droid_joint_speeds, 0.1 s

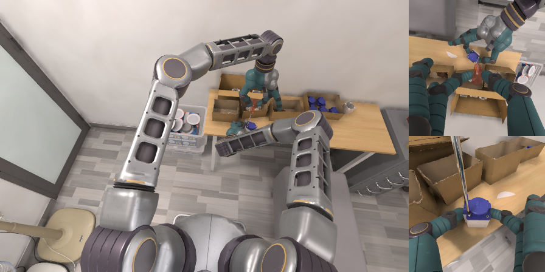R joints 20 89 23 96 25 -86 52, 804 -197 35, 73 -48 -50, -54 -84 2, 56, tips 0 -44 223, 37 138 227, 0 40 224, -37 125 232. L joints -3 78 50 58 -67 79 -30, 795 -172 298, -3 -4 -100, -14 99 -3, 19, tips 0 26 231, 37 -124 233, 0 -21 233, -37 -124 232. Torso joints 231. Camera 47 7 1167, 50 6 -86, 12 -99 0

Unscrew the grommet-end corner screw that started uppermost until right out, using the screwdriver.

[0.00, 0.01, 0.00, -0.01, 0.00, 0.00, 0.00, 0.79, 0.000, 0.000, 0.000, 0.000, 0.000, 0.000, 0.000, 0.000, 0.000, 0.000, 0.000, 0.000, 0.07, 0.11, 0.25, -0.01, -0.25, 0.15, -1.69, 0.98, 0.000, 0.000, 0.000, 0.000, 0.000, 0.000, 0.000, 0.000, 0.000, 0.000, 0.000, 0.000, 0.005]
